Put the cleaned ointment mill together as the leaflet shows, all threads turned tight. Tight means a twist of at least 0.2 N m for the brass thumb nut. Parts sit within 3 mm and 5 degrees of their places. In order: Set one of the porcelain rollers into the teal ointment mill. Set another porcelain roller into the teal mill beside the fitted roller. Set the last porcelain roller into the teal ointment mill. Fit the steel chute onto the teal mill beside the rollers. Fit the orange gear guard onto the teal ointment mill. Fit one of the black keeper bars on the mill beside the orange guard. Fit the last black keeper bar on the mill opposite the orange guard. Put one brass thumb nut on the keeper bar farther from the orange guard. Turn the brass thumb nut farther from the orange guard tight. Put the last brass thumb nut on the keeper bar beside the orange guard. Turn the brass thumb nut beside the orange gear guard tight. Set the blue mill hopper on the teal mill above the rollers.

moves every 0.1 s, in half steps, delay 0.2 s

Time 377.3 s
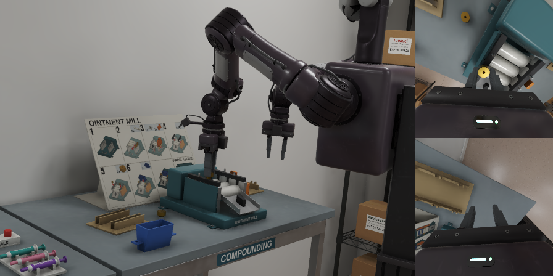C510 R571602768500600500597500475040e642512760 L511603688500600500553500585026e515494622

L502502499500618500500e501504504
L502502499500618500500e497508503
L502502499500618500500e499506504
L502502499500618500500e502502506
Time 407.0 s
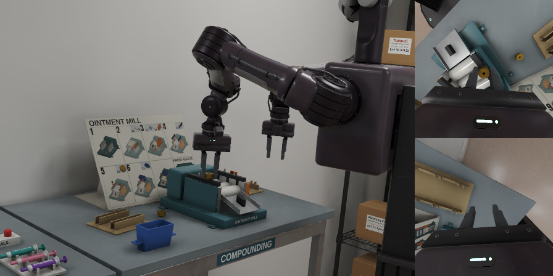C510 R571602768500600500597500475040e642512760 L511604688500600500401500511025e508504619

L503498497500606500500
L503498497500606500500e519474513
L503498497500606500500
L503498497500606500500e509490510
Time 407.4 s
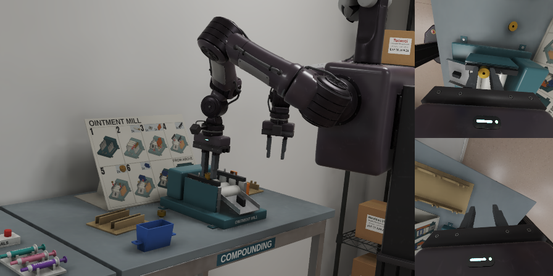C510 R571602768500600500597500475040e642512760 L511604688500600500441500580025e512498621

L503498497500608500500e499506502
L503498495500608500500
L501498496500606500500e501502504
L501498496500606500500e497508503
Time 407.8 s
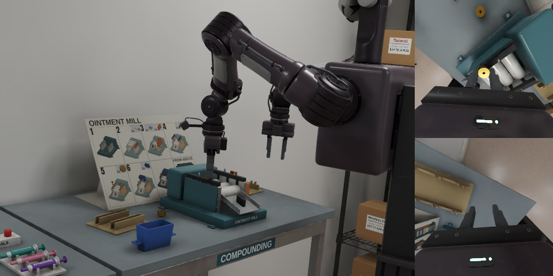C510 R571602768500600500597500475040e642512760 L511604688500600500519500598024e514496622

L501498498500606500500
L501498498500606500500e502502506
L501498498500608500500e494510502
L501498498500608500500e499504504
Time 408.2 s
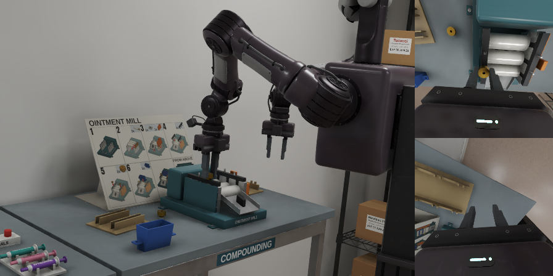C510 R571602768500600500597500475040e642512760 L511604688500600500584500554024e514496622

L501498498500608500500e502502506
L501498498500592500500
L503498497500550500500
L503498495500516500500
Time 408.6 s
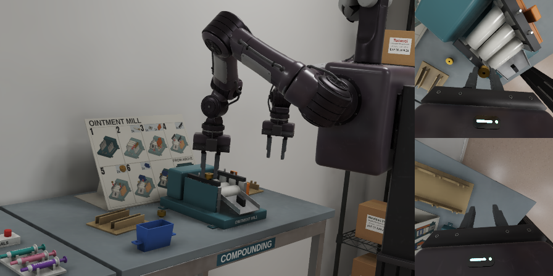C510 R571602768500600500597500475040e642512760 L511604688500600500598500481026e514496622

L503500495500504500491
hold
hold
hold
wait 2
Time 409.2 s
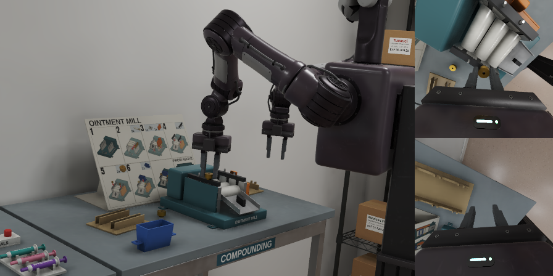C510 R571602768500600500597500475040e642512760 L511604688500600500597500475026e514495622

L503500497500536500500e494510502
L503500497500562500500
L503498495499546498500
hold
L503498497500502500500
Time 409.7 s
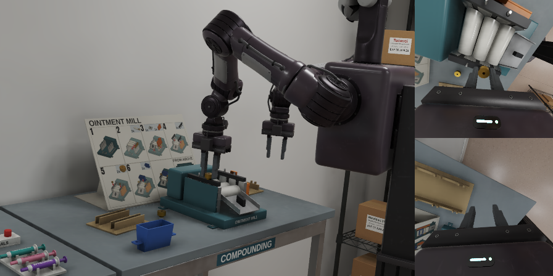C510 R571602768500600500597500475040e642512760 L511604688500600500585500447025e514495622

L503498497500500500504
hold
L503498497502504499500
L503498497502534499500e492514500
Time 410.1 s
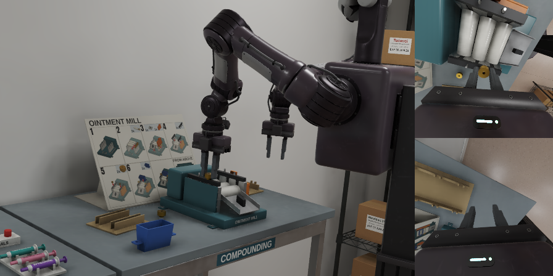C510 R571602768500600500597500475040e642512760 L511604688500600500584500446024e515495622

L503498497500566500500
L503500497500584500500e500506506
L503500495500588500500
L503500495500586500490
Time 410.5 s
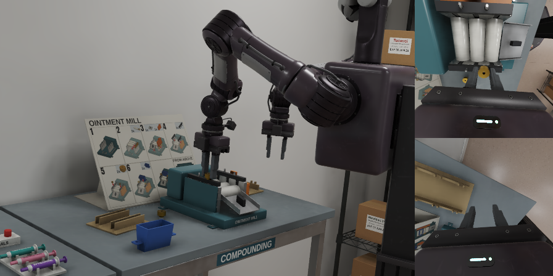C510 R571602768500600500597500475040e642512760 L511604688500600500555500416027e514496622

L501498496500580500500
L501498496500550500500
L499498496500518500500
hold
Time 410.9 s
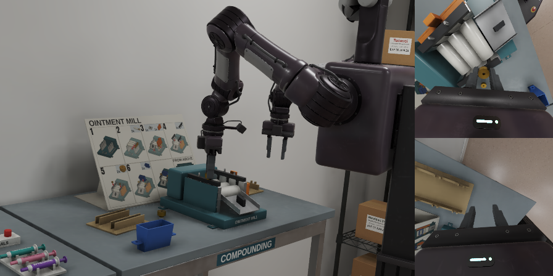C510 R571602768500600500597500475040e642512760 L512604688500600500505500400025e516493623

L499498496500504500504
hold
hold
L499498496500536500500
L499498496500564500500
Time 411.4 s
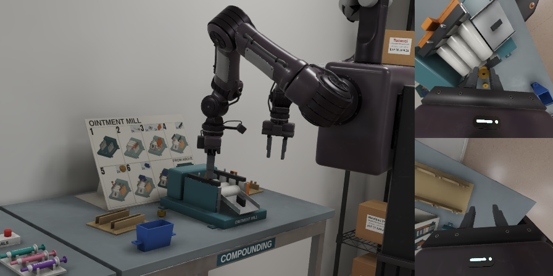C510 R571602768500600500597500475040e642512760 L512604688500600500504500400025e516493623

L501498498501546502500
L503498495501516502490
L503498495500504500500
hold
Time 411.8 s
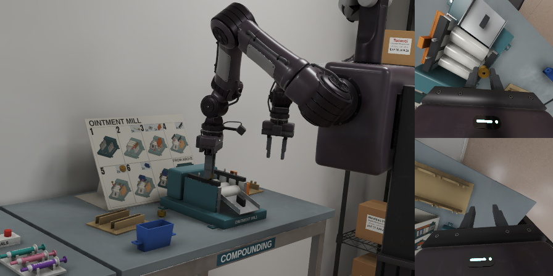C510 R571602768500600500597500475040e642512760 L511604688499600500474500403026e519490624

hold
hold
hold
L503498495500502500518
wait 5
